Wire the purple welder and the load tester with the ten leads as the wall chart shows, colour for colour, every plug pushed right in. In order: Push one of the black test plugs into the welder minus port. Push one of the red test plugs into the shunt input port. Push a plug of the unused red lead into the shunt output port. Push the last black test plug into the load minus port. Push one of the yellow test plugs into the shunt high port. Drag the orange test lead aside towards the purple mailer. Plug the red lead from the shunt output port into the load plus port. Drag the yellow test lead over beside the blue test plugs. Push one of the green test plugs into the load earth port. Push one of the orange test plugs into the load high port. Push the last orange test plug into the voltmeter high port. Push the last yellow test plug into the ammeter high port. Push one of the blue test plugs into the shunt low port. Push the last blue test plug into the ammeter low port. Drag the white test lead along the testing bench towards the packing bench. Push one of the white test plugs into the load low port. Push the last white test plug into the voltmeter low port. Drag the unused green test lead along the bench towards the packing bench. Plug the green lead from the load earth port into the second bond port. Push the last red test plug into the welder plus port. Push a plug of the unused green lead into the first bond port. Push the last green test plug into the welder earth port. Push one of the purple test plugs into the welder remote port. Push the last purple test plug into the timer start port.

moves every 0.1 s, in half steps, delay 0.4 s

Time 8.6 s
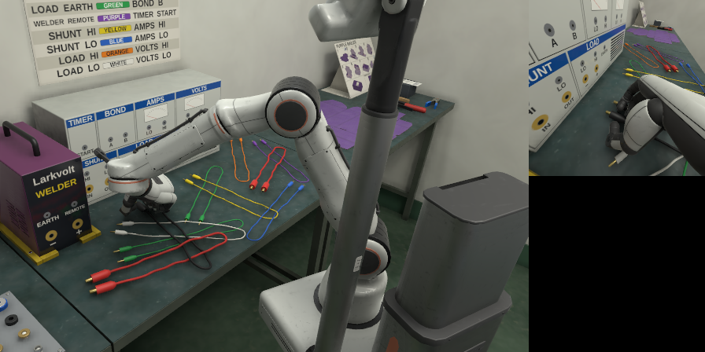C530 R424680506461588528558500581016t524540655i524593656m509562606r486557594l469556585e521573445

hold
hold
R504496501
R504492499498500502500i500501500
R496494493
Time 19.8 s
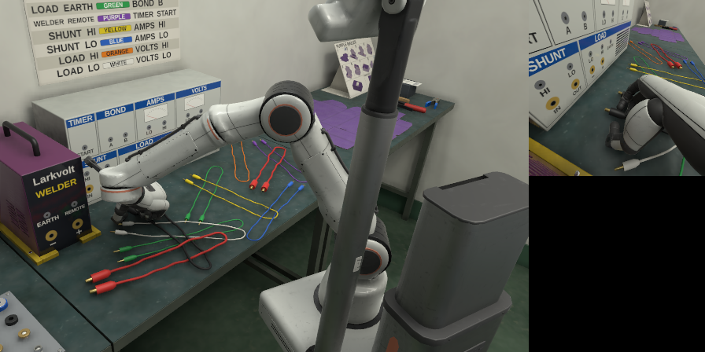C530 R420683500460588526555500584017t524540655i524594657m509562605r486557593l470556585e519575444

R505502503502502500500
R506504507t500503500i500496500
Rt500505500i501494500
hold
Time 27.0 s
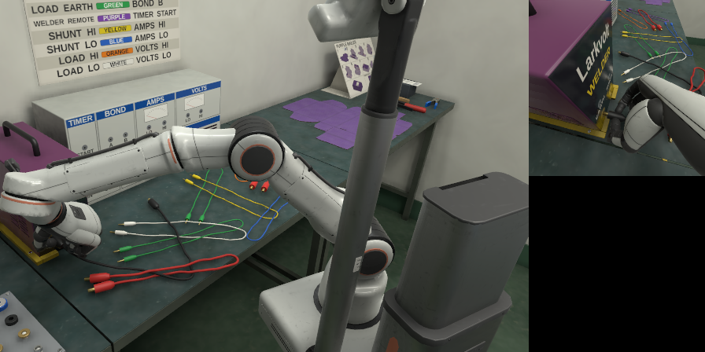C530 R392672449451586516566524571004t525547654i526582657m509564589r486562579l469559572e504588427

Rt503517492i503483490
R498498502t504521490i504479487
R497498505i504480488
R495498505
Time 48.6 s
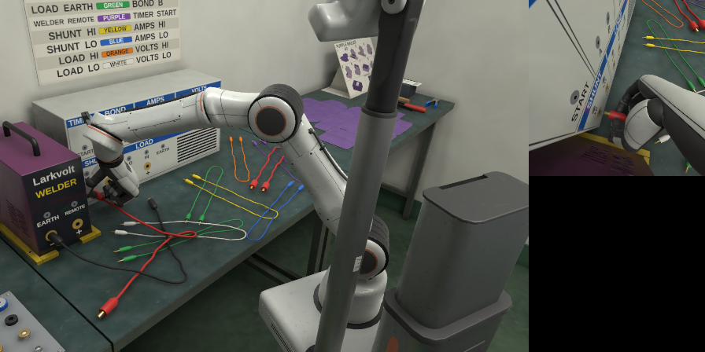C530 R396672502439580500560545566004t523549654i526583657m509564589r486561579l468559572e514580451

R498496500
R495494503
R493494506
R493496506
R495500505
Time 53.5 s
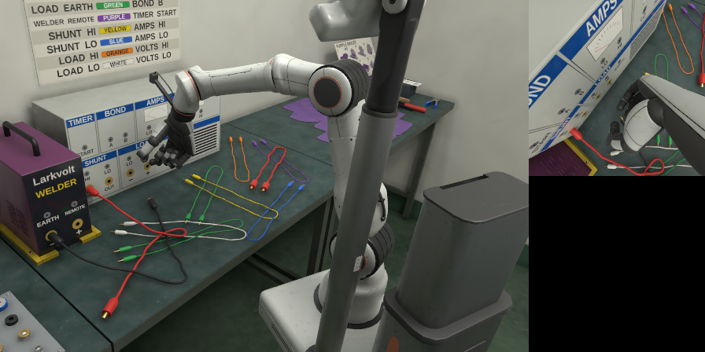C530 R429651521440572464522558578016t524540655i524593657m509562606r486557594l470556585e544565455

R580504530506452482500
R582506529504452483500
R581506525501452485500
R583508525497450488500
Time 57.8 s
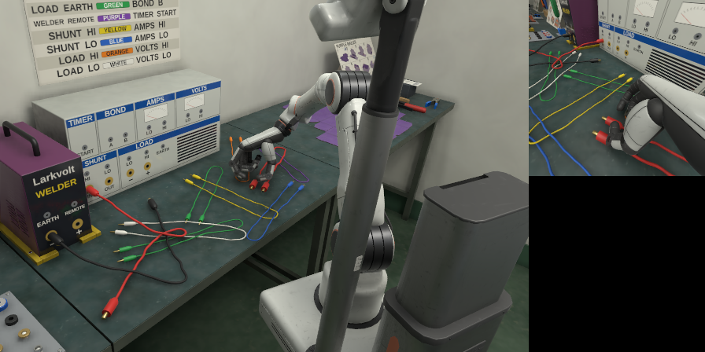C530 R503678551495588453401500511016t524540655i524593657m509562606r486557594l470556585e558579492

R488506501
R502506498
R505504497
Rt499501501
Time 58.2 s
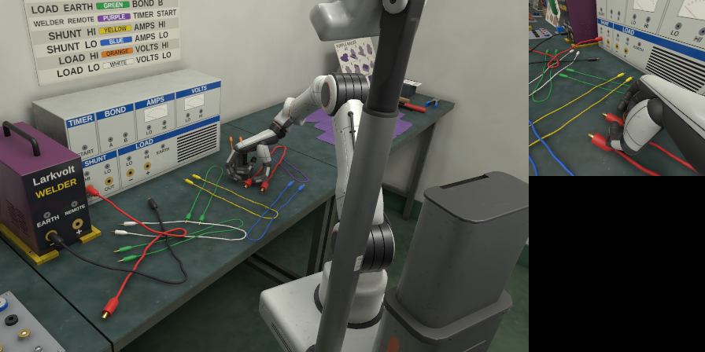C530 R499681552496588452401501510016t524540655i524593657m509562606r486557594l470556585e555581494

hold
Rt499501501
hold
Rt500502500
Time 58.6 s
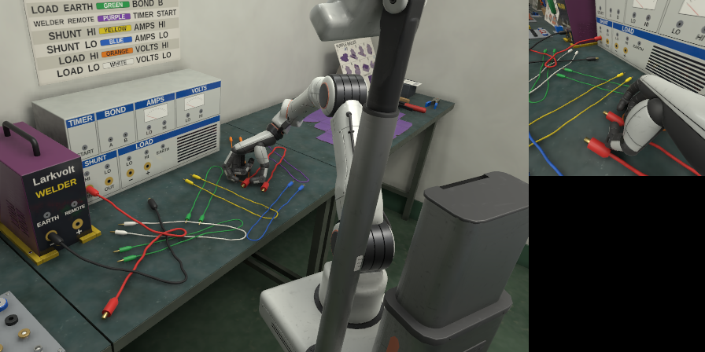C530 R498682553495588452401500510017t525539654i524593657m509562606r486557594l470556585e555582495

hold
hold
hold
hold
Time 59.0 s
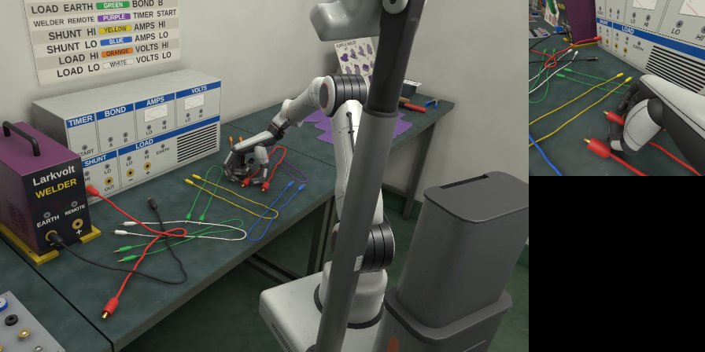C530 R498682553495588452401500511017t524539655i524593657m509562606r486557594l470556585e555582495

R505502497
R507506496t500499500i501496500
R508504498i501494500
hold
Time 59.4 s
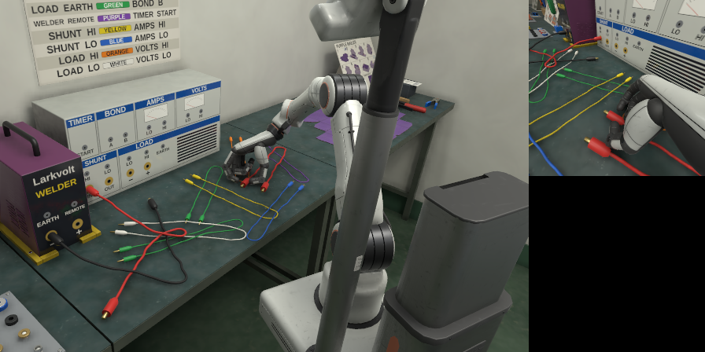C530 R498682553495588453401500511016t524540655i524593657m509562606r486557594l470556585e555582495

Ri500495500
Ri500495500
Ri501495500
Ri501495500
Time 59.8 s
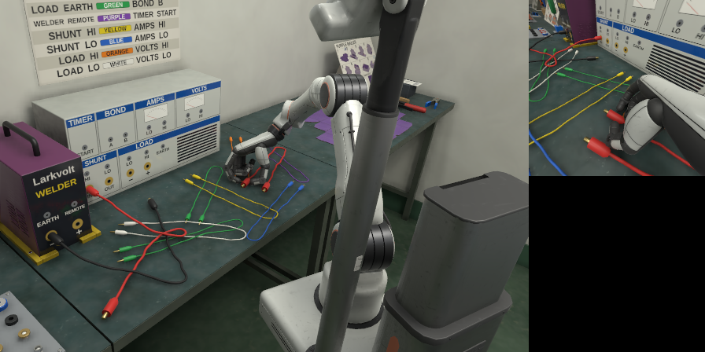C530 R499683552495588453401500511014t524540655i525590657m509562606r486557594l470556585e555582495

Ri501495500
Ri500495500
Rt500506499i500496498m500500499
Rt501516495i502489493m500500496r500501497l500500497
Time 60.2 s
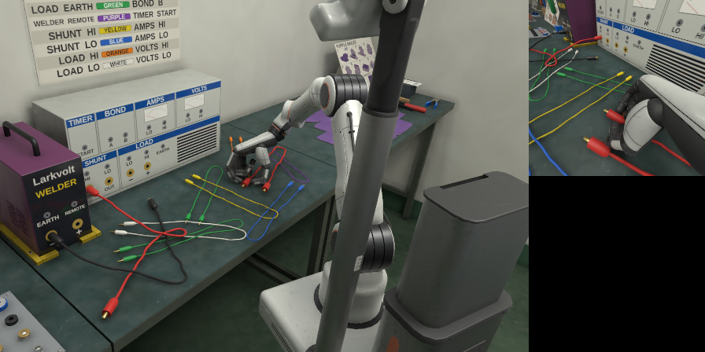C530 R499683553495588453401500511011t524540654i525584657m509562606r486557594l470556585e555582495

Rt503525490i504481487m500499495r500500496l500500496
Rt503524490i504480487m500500495r500500496l501500496
Rt502520493i503482490m500500495r500500496l501501496
Rt502514496i502486493m500500495r500500496
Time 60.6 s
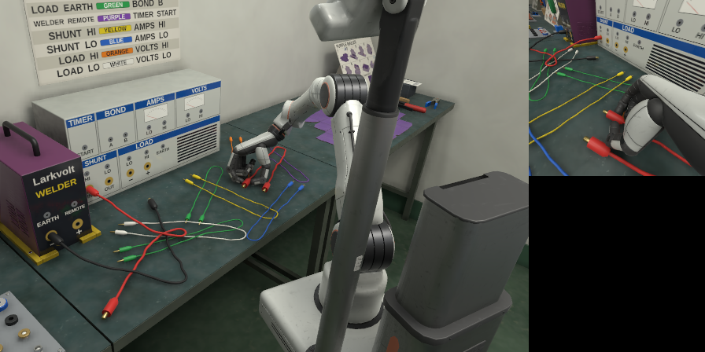C530 R499683553495588453401500511009t524540654i526580657m509562605r486557594l470556585e555582495

Rt502512497i500488494m500500496r500501496l501501497
R500500498t504514495i500485492m500500496r500501496l500501497
Rt504517493i503482490m500500496r500501496l500501497
Rt504520492i504480488m500500496r500501496l500501497
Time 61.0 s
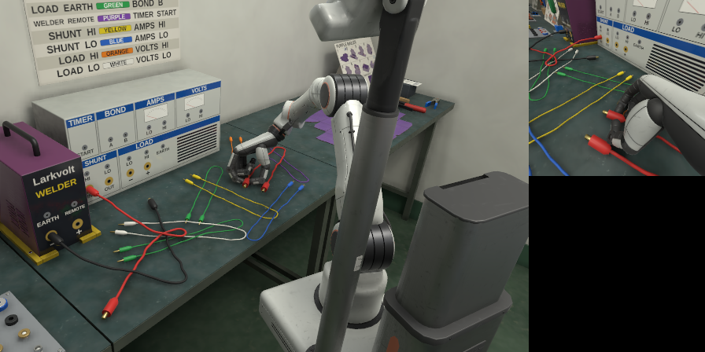C530 R499683552495588452401500511004t523545653i528580656m509562599r486557589l470556580e555582495

Rt504522490i503478486m500501496r499501496l500501497
Rt505524489i503477485r499501497
Ri504476485m500502498r499502498l500501498
hold
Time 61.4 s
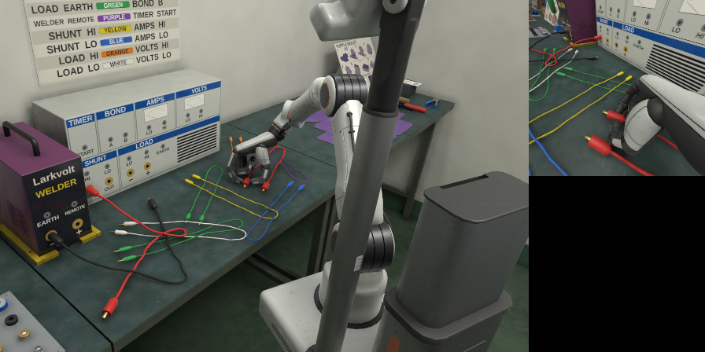C530 R499683553495588453401500511004t523545654i527580657m509562594r486558584l470558576e555582495

Rr500502499
hold
R498492498500502500500
R489470496500508498500
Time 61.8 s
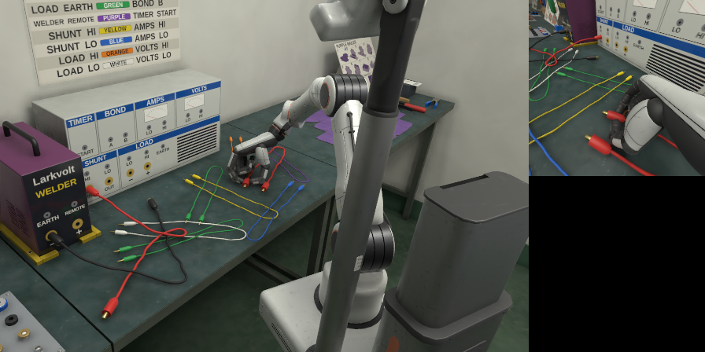C530 R499683552495588453401500511004t523546653i526580656m509563590r486559580l469559573e555582495

R476446493497516495500t505522491i505479487m500500499r499501499
R459430488494526491500t505519493i504481489
R445430483494534489500t505521491i504479487
R434436477492540490500t505524489i505477485
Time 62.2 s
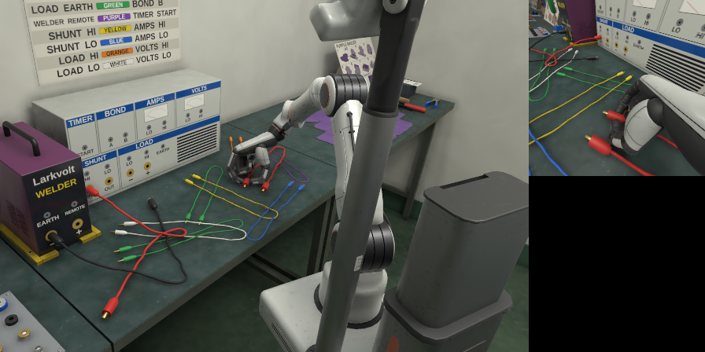C530 R499683552495588452401500511005t523546653i526580656m509564589r486560579l469559572e555581495

R429448474492542490500
R426458471492544490500i504476485m500500501
R424468469492544490500t506524489
R424478469492544491500
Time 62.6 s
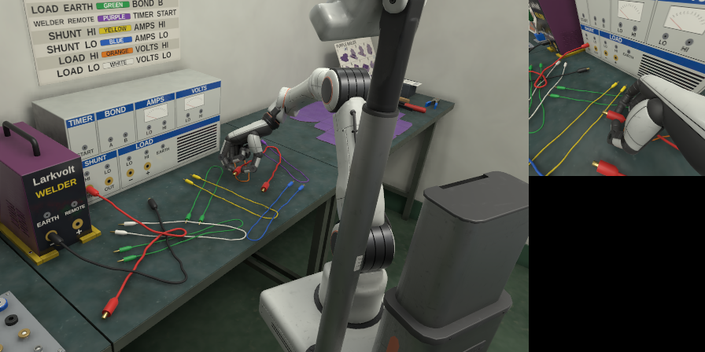C530 R490670550491586450405507529005t523545654i526580657m509564588r485561579l469560572e555575485

R426484469494542493500
R427486465497542495500
R428490462497540495500
R432492459499538494500
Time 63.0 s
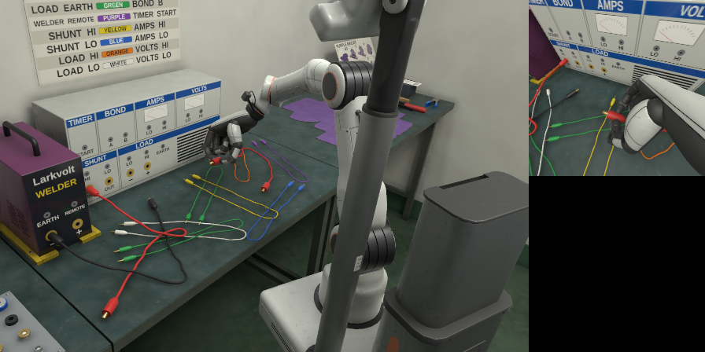C530 R473661544482583448420519557005t523546654i526580657m509564589r485561579l469560572e553569473

R436494459499534496500
R446496456501530494500
R456500458504526489500
R462504457503524487500
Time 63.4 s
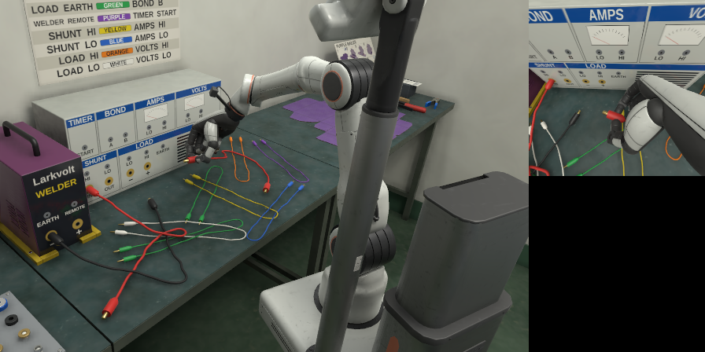C530 R457658537471582451442526577005t523546654i526580657m509564589r485561579l469560572e551566464

R467506460503524487500
R466508464499528488500
R464508465496534489500
R461510463490540494500
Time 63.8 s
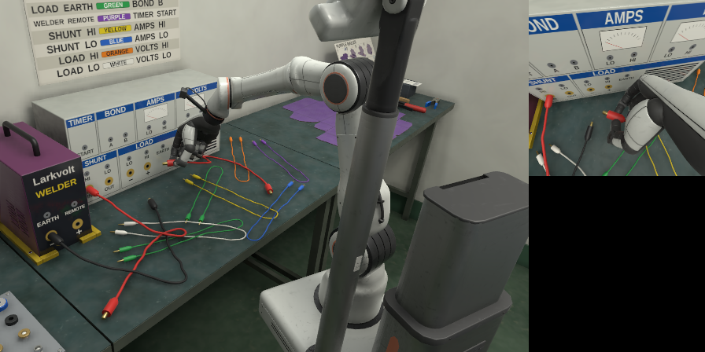C530 R444658529466584458463529588005t523546654i526580657m509564589r485561579l469560572e550564457

R461508461489544498500
R464510459488546501500
R466508458488548503500
R469506460491550506500
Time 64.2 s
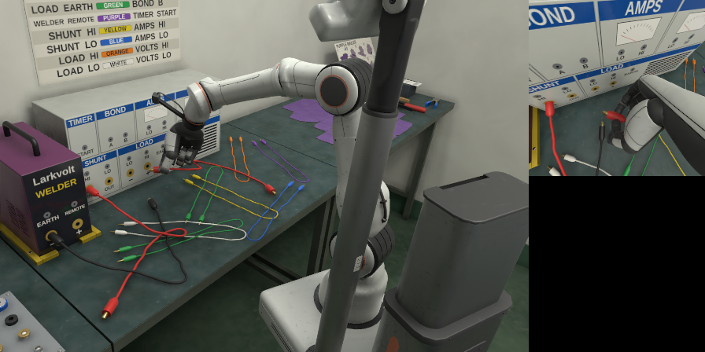C530 R436661521466588466486532594005t523546654i526580657m509564589r485561579l469560572e546564454

R473506461493550508500
R476506464496548509500
R475512469498546509500
R475526481498536509500
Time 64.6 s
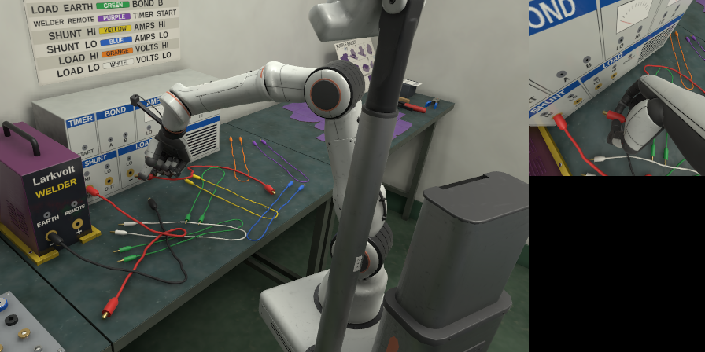C530 R427663513455585473519539590005t523546653i526580657m509564589r485561579l469560572e541566453

R478536492499526506500
R484536501499514504500
R489526504t506522491i504479487m500500499
R495512505t506519493i504482489
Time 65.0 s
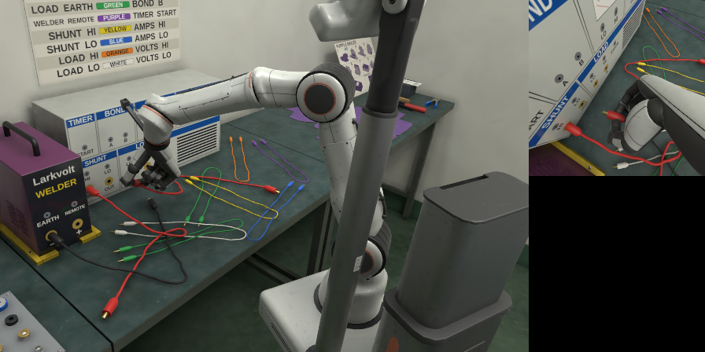C530 R420665507443581489547543577005t523546654i526580657m509564589r485561579l469560572e536567450

Rt506520492i504480488
Rt506516494i503484491m500501499r500501499l500500499
Rt505512496i502488494l500501499
Rt504511497i501489494
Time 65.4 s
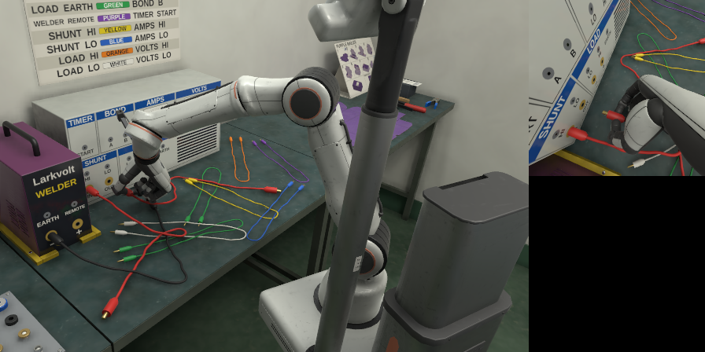C530 R416672507439579496555545570005t523546654i526580657m509564589r485561579l469560572e530570451

R504498499500502500500t504511496i499488493m500500501l501500500
Rl501499501
hold
hold
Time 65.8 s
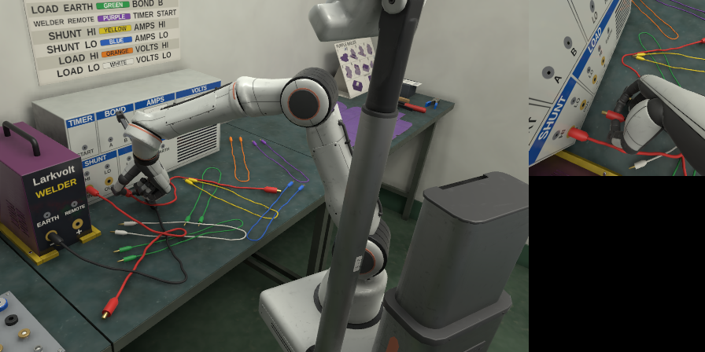C530 R415672507439579496555545570006t525545654i529580657m509565588r485561578l468560571e530570451

hold
hold
R502496502
hold
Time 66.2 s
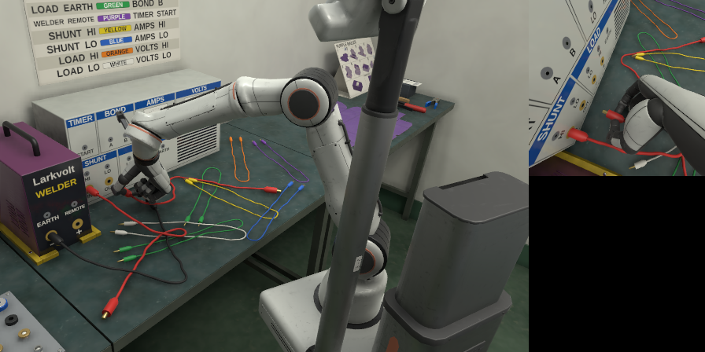C530 R415672507439579497555545570006t525545654i526580657m509565588r485562578l468560572e530570451

hold
R490498510503494503500
R476498522506490507500
R471500529506490507500
R473498526506490507500t503514495i503486492m500499500r500500501
R480498521t503517493i504484490
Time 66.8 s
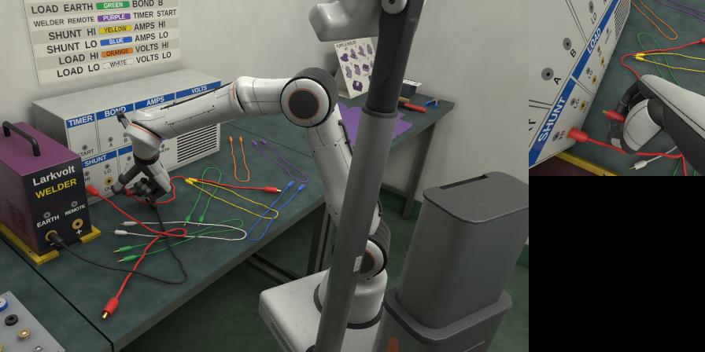C530 R415672507439579496555545570006t525545654i526580657m509565588r485562578l468560572e530570451

R488496511t503519492i504482489
R495496505
Rt503513495i499485491m500501499r500501498l500501499
Rt503511497i502489494
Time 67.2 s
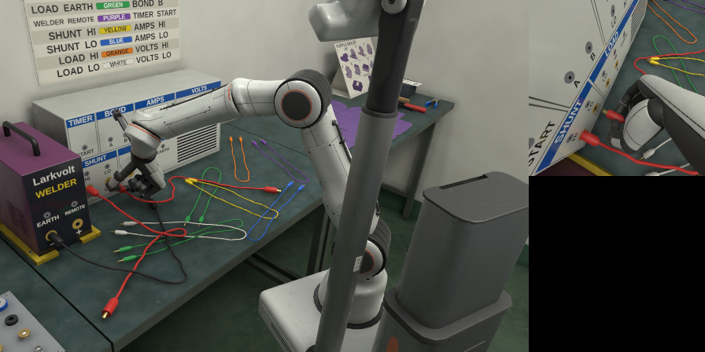C530 R408673513436577494547545576006t526545654i526580657m509564589r486561579l468560572e527572454

Rr500500499l501500500
Rt503511496m500500501
R498498502498502498500
R497500507497506497500
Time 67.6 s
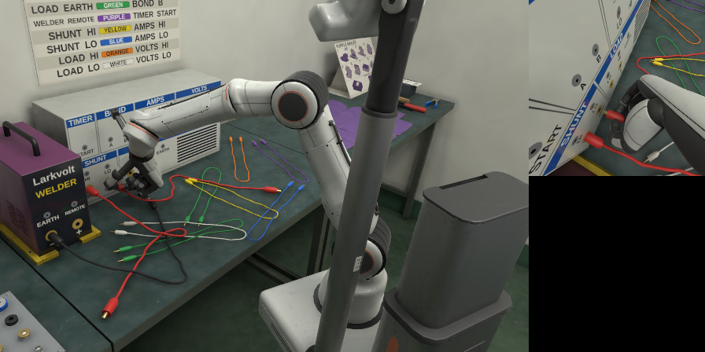C530 R407672514436576495547545576006t525545654i526580657m509564588r486562579l468560571e525573454

R495500507
R493498506
R495498505
R495498505
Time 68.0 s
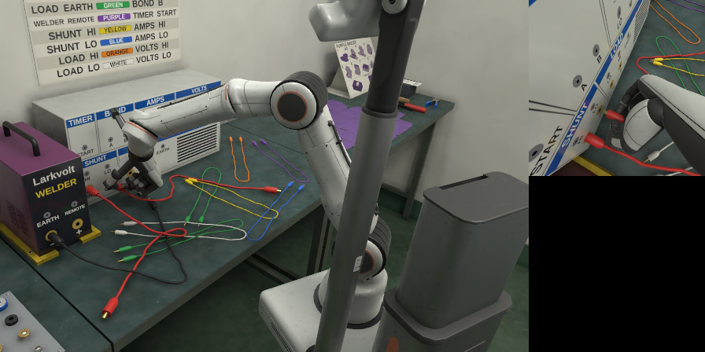C530 R407672515436577495548545575006t525545654i526580657m509565589r486561579l469560571e525573455

R497496505500500500500
Rt503514495i503486492r499500501
Rt504516494i503484491m500499500
Rt504519492i504481489
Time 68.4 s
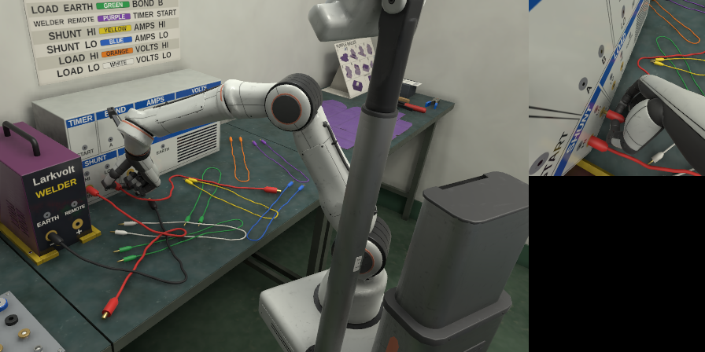C530 R405673516437577495549545574006t525545654i526580657m509565589r486561579l469560571e523575456

Rt505522490i505478486
R503496497t505525489i505476485
R509496494
R514496489t505523490i505477486r500500499
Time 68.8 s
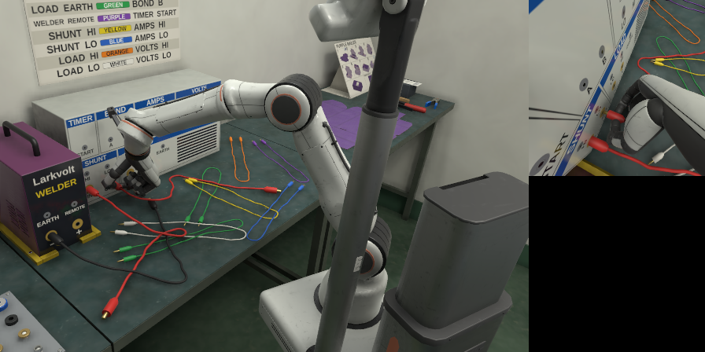C530 R405673516437577495550545574006t524545654i526580657m509564589r485561579l469560572e522575456

R517496486t504519492i504481488m500501499l500500499
Rt504515494i503485491m500501497r500501497l500501498
Rt503510497i502489494m500501498l500501499
Rt503511497i502488494m500500499r500501499l501500500
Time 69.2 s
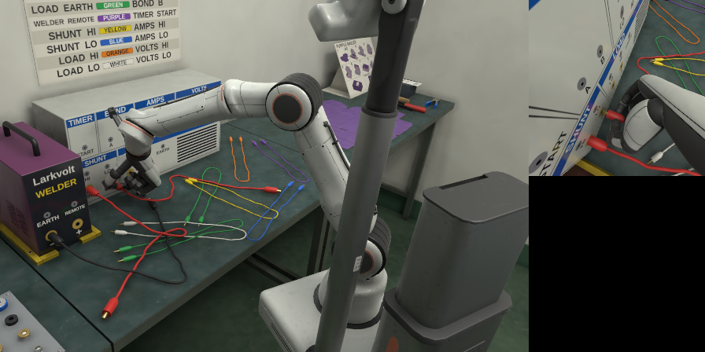C530 R406673515437577495549545574005t524546654i526580657m509564589r485561579l469560572e523574455

R502498500m500500502r500500501l501499501
hold
Rl501500501
hold
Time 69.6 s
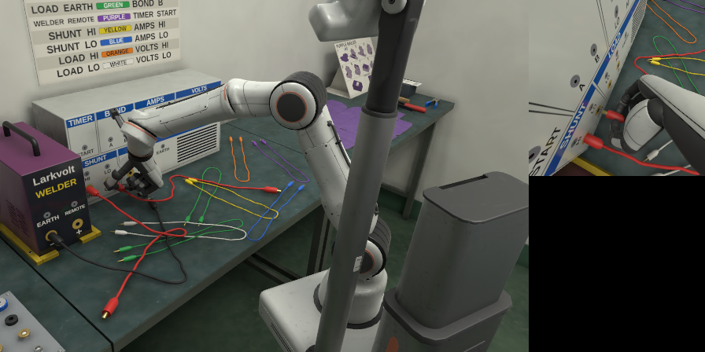C530 R407673514437577495549545574006t525545654i526580657m509565586r485562577l468561570e525573455

R498496502
R495494505
R495492505
R495494505
R495496505
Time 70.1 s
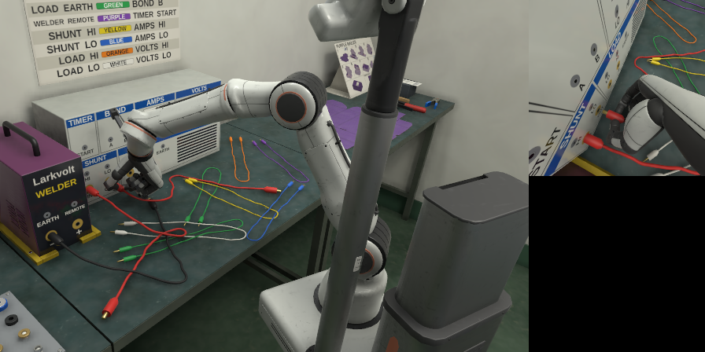C530 R407673514437577495549545574006t525545655i526580657m509565588r486562579l468560571e524573455

R495498505
R495498505
R497498505
hold
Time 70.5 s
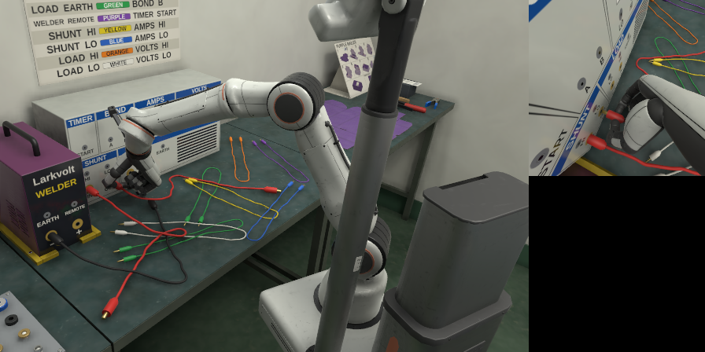C530 R406672515437577495549545574006t525545655i526580657m509565588r486562579l468560571e523574455

R500496502t503513495i503487493m500499501
Rt503515494i503485491r500500501
Rt504518492i504483489
R500496502t504521491i504479487
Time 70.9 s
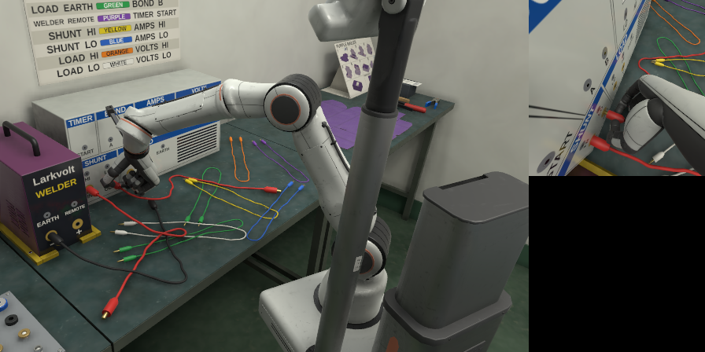C530 R404672516437578495549545574006t525545655i526580657m509565588r486562579l468560571e522575456

R497496503t504523489i504477485
R491492504500500502500t504524489i501475484
R493496506i504476485
R493498506500504500500
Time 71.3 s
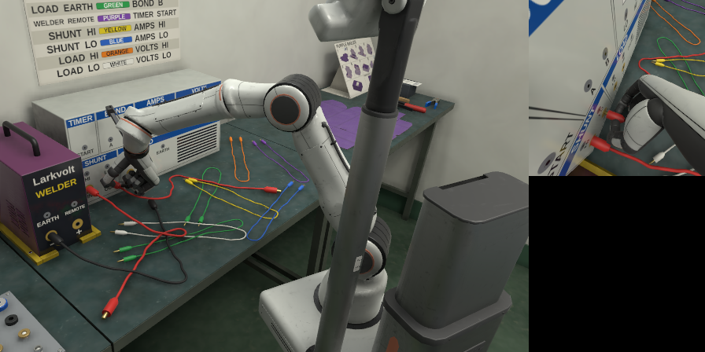C530 R404672516437578495549545574005t524545654i527580657m509564589r486562579l468560572e522575456

R491496506500508498500
R491496506497510497500
R490496508497510497500
R488496509497508497500
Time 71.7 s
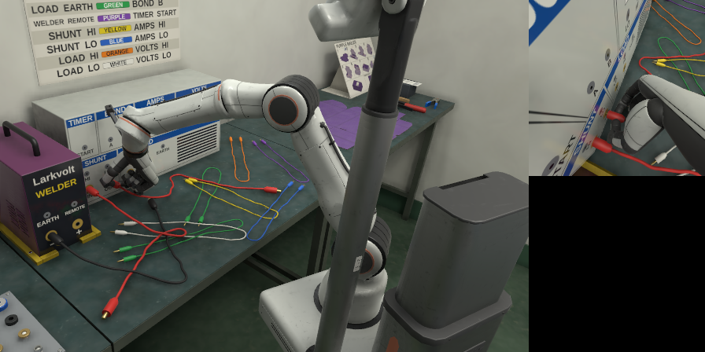C530 R403672517437577495550545574004t523546654i526580656m509564589r486562579l468560572e521576456

R488496509497508497500
R488496509497508497500
R486496511497510497500t506524489i505477485
R486496513
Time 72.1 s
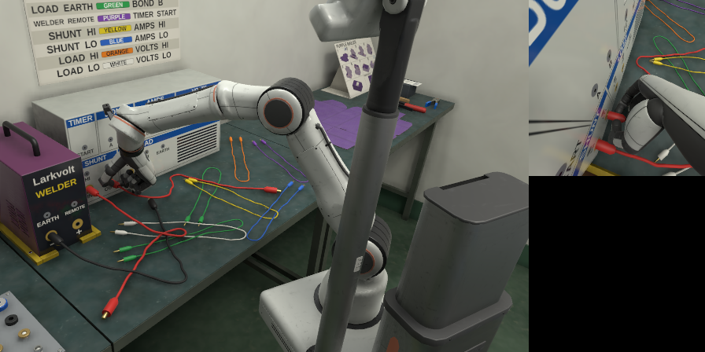C530 R402672518438579499556545570004t522546654i526580656m509564589r486562579l468560572e518578457

hold
R488496513500500500500
hold
hold
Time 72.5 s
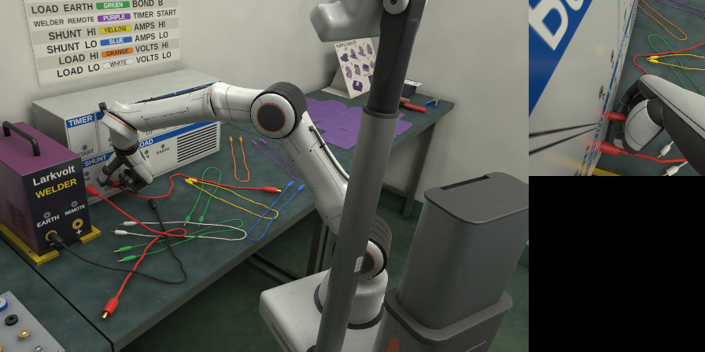C530 R402672518441580501562545564004t520547653i526580656m509564589r486562579l468560572e515581458

R494496510503488503500t504512496i502487494
R497496507505480505500t501500500i500499500
R501496504506478507500t500499500i500501500
R502498502505480505500t500499499
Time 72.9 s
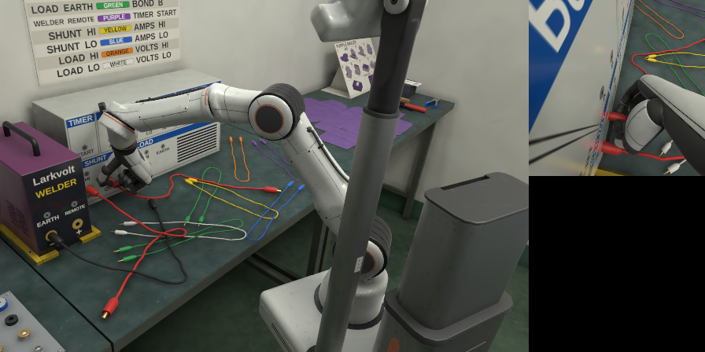C530 R401672519441581502564545562003t519547653i526580656m509564589r486562579l468560572e514581458

R506498499503486503500t500499499i500501499
Rt500499499i500502499
R506498499500498502500t502496501i499509499m500499506r500497504l501498505
R506496499t505495502i499510500m500499508r500498504l500498504
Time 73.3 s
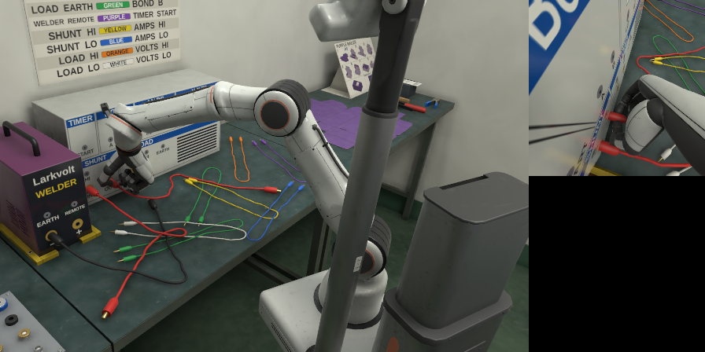C530 R401672519438578499555545570007t518544653i526581657m509564589r486562579l468560572e518578457

R520478498t505496502i499506501m500499508r500497509l501497508
R536462494t503500501m500500508r500499506l500499503
R559460479505500493500t501503500m500499508r500499504l502497505
R574474462511502485500t501501500i500502500r500500503l501498504
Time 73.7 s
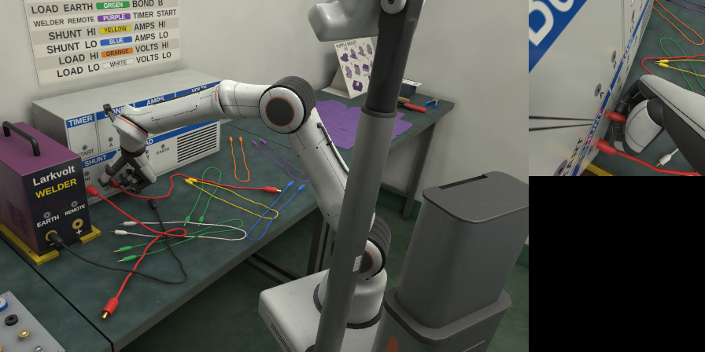C530 R402672519436577496550545574010t519542653i525585656m509563590r486561580l469559573e520577457

R569484461520506477500r500500503
R562494466528512469500m500500502r500500503
R562504466527522472500r500500503l500501502
R570510462522530477500r500499502
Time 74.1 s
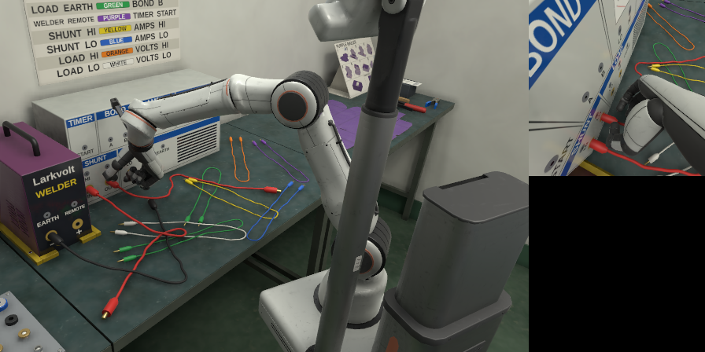C530 R409666517438578497550543575015t524540655i524591657m509562602r486558588l469556579e527572454

R565510468519528482500r500499502
R552508475517522484500
R534518485514516487500
R519532494510512492500l501500500
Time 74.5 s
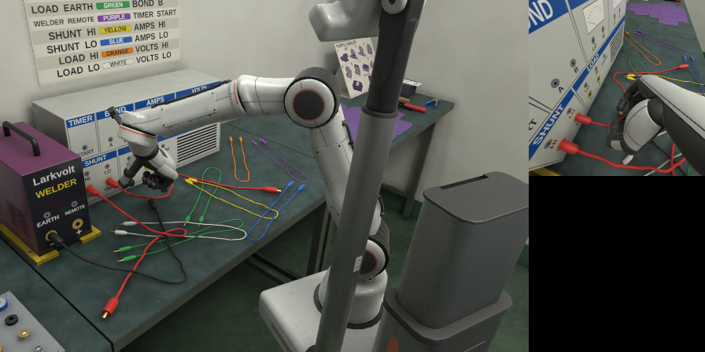C530 R424665510453587516563520575016t524540655i525593656m509561605r486558592l469555583e531569448

R508538500505506495500
R500532502502502498500
R500516502
hold
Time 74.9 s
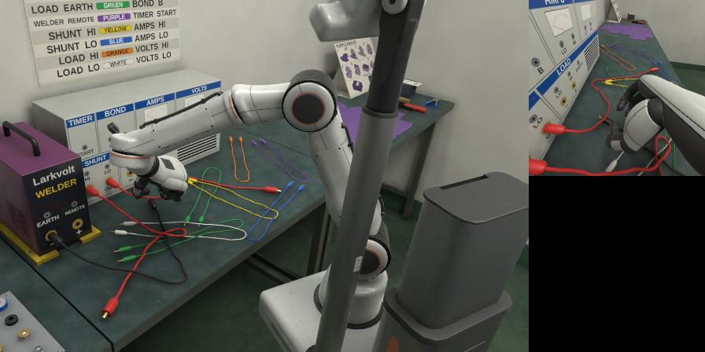C530 R436667506467588534576504565016t524540655i524593656m509561606r486557594l469556584e528570444

R502498500
hold
hold
hold
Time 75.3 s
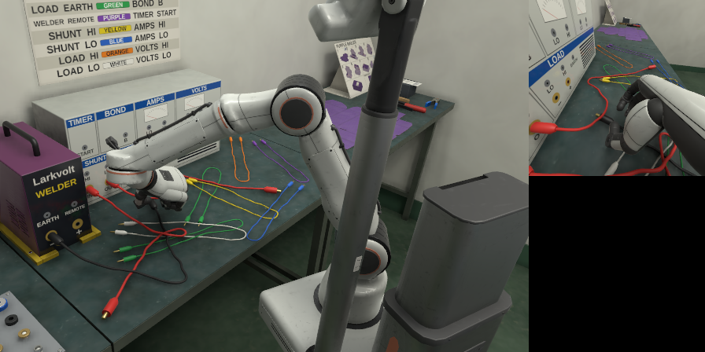C530 R437674506470588537578500563016t524540655i524593656m509561606r486557594l470556584e524572445

hold
R494506510500506500500
R485512517500512500500
R482516522500514500500
R486516519500512500500
R492522512
